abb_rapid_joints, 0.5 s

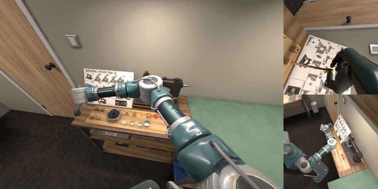R joints 84 5 -96 75 29 -70 29, 689 99 198, 49 -50 -71, 74 67 3, 5, tips 17 32 106, 18 61 108, 7 43 74, -10 40 66, -21 39 60. Torso joints 724. Base. Head -21 44. Camera 132 -30 650, 67 -25 -69, -35 -94 0
MoveAbsJ [84.1,4.8,-95.6,75.4,28.6,-70.3,28.8], vmax, fine, tool0;
g_MoveTo 5.1;
Set_thumb [17.3,32.1,105.9];
Set_index [18.0,61.0,107.8];
Set_middle [6.5,43.3,74.3];
Set_ring [-10.0,40.2,66.4];
Set_little [-21.4,39.0,60.2];
Set_torso [724.1];
Set_base [0.0,0.0,0.0];
Set_head [-20.6,43.7];

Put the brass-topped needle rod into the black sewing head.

g_MoveTo 0.0;
Set_thumb [17.2,33.0,106.2];
Set_index [18.4,55.9,107.2];
Set_middle [6.5,43.4,74.5];
Set_ring [-10.0,40.2,66.5];
Set_little [-21.4,39.1,60.3];
Set_base [-0.1,0.0,0.0];
